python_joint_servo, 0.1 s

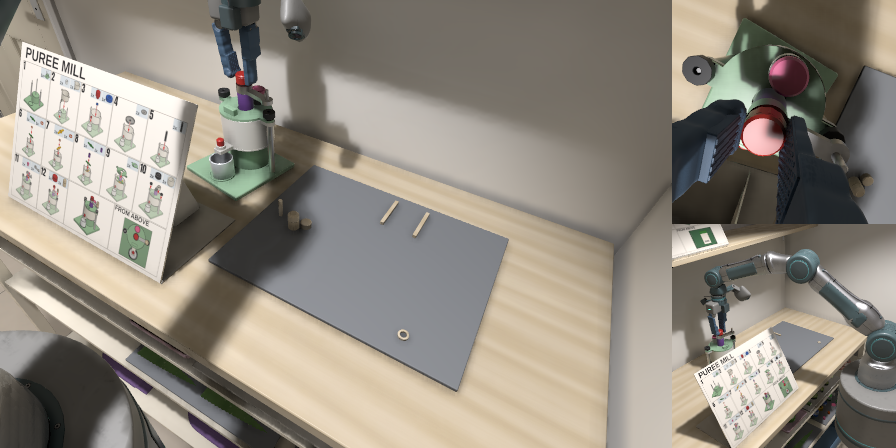R joints -20 47 62 -1 71 -167, 686 234 215, 1 -1 -100, 12 -99 1, 28. Torso joints 234. Base. Camera 113 -322 546, 64 36 -68, 54 -84 6
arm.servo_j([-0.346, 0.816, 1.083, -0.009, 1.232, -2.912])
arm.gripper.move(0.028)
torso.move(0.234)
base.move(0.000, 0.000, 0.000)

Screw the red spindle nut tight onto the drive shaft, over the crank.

arm.servo_j([-0.348, 0.807, 1.101, -0.002, 1.224, -2.695])
arm.gripper.move(0.018)
